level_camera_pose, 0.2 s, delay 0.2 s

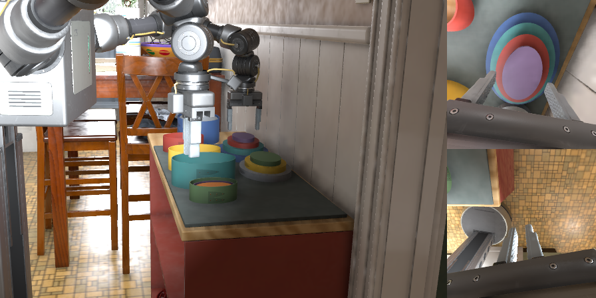R -57 245 1005, 0 100 0, 44 0 -90, 15. L 77 341 1755, -1 100 1, 98 0 21, 86. Base. Camera 451, 1 23 97, 100 -2 0
R486561501500600500544500410015 L519585689499600501598500521086 B500500500

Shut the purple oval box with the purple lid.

L519587689500600500598500521086
